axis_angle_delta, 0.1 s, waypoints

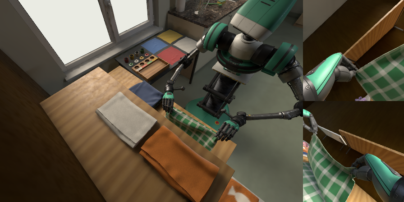R 634 -136 144, 67 50 -55, 45 33 83, 0, tips 16 53 123, 22 63 126, 3 45 125, -13 47 121, -28 49 109. L 612 182 196, 93 -6 -35, -33 21 -92, 0, tips 13 -49 122, 22 -52 126, 2 -51 128, -12 -47 122, -28 -49 109. Base. Camera 1042 139 949, -39 -43 -81, -69 72 -6

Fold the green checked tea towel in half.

right position: 0.7 0.0 0.6; thumb: 0.1 1.5 -0.7; index: -0.2 -1.4 -0.5; middle: 0.1 -0.5 -0.3; ring: 0.0 0.0 0.0; little: 0.0 0.1 0.0
left position: 0.7 0.0 0.2; rotation: 0.20 -0.98 0.02 1.4; thumb: 0.4 -1.3 -0.6; index: -0.2 1.5 -0.6; middle: 0.2 1.0 -0.5; little: 0.0 -0.1 0.0
base: 0.0 0.0 0.0
